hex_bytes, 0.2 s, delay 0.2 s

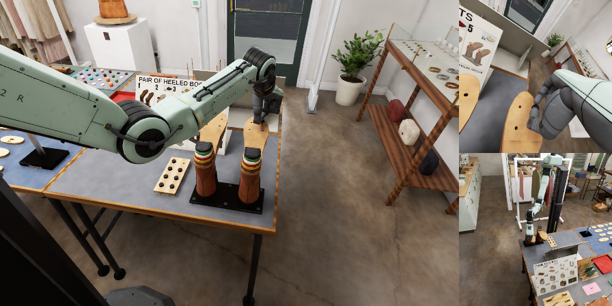R 116 473 726, -2 100 -4, 51 4 86, 4, tips 22 38 129, 24 69 131, 8 54 76, -13 51 67. Base. Camera 714, 0 65 76, 100 -1 0

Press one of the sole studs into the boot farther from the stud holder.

7FE803811800800800FFF800800800800800800800800800800800800800800800
